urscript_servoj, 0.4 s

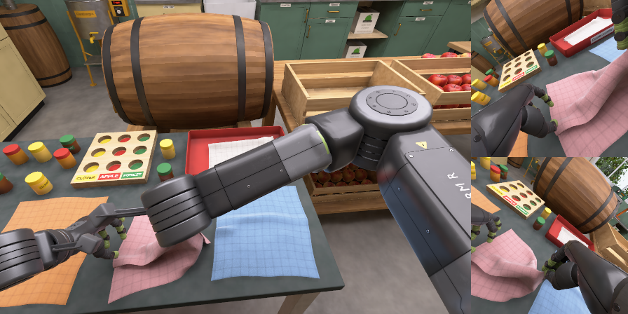R joints 95 4 -98 116 -126 93 -70, 359 88 132, 0 3 -100, 100 7 0, 0, tips 13 44 122, 23 51 126, 5 46 125, -13 47 122, -28 49 109. L joints 32 82 -57 137 34 -51 75, 349 260 48, 0 -22 -98, -100 -2 0, 52, tips 14 -29 124, 21 -71 126, 4 -120 123, -13 -52 120, -28 -83 109. Torso joints 298. Base. Head -3 42. Camera 93 -2 573, 72 -4 -70, -5 -100 0
servoj([1.6570, 0.0710, -1.7114, 2.0240, -2.2064, 1.6154, -1.2208]) # right
rq_move(255) # right
set_thumb([0.013, 0.044, 0.122]) # right
set_index([0.023, 0.051, 0.126]) # right
set_middle([0.005, 0.046, 0.125]) # right
set_ring([-0.013, 0.047, 0.122]) # right
set_little([-0.028, 0.049, 0.109]) # right
servoj([0.5623, 1.4250, -0.9913, 2.3911, 0.5879, -0.8940, 1.3146]) # left
rq_move(118) # left
set_thumb([0.014, -0.029, 0.124]) # left
set_index([0.021, -0.071, 0.126]) # left
set_middle([0.004, -0.120, 0.123]) # left
set_ring([-0.013, -0.052, 0.120]) # left
set_little([-0.028, -0.083, 0.109]) # left
set_torso([0.298])
set_base([0.000, 0.000, 0.0000])
set_head([-0.0522, 0.7340])

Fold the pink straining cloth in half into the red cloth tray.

set_thumb([0.019, 0.068, 0.109]) # right
set_index([0.018, 0.030, 0.116]) # right
set_middle([0.005, 0.039, 0.120]) # right
set_little([-0.028, 0.050, 0.109]) # right
servoj([0.5506, 1.4234, -0.9939, 2.3948, 0.5775, -0.8745, 1.3360]) # left
rq_move(120) # left
set_thumb([0.014, -0.030, 0.124]) # left
set_base([0.000, 0.000, 0.0001])
